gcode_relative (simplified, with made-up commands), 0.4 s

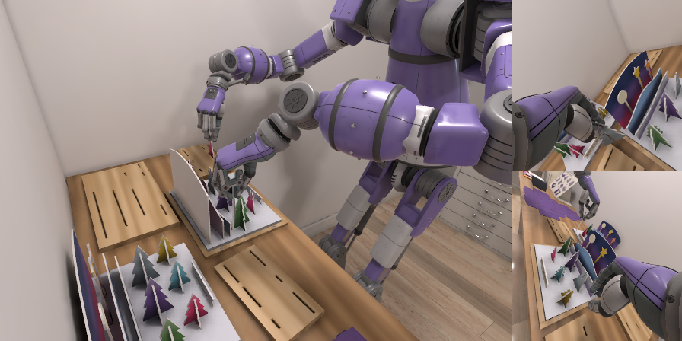R 478 -242 952, 6 7 -100, 64 76 9, 13, tips 15 33 124, 24 61 125, 7 61 125, -10 40 66. L 534 94 981, 9 -3 -100, -94 33 -9, 0, tips 14 -39 124, 23 -52 126, 6 -53 125, -10 -41 57. Base. Camera 697 573 1337, -35 -78 -52, -92 39 3

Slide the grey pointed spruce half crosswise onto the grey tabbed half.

T1 G91 G1 X-8.3 Y-51.0 Z-6.8 A0.1 B0.0 C-16.2 S13.0
T2 G91 G1 X-5.0 Y-63.0 Z17.3 A0.2 B0.2 C-15.9 S0.0
